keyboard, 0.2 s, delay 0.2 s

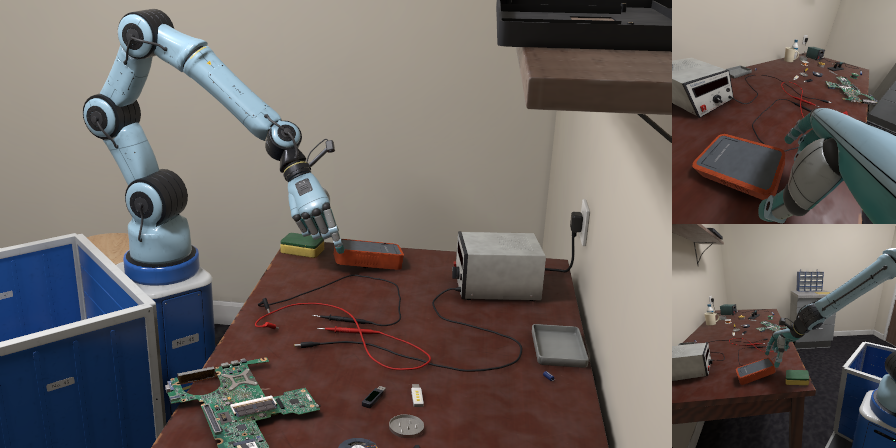R 3 694 1727, 42 91 5, 11 0 -99, 65, tips 18 -1 148, 18 112 149, 8 52 88, -12 47 79, -25 46 71. Camera 769, 0 36 93, 100 0 0

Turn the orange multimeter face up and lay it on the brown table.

> d2 f4
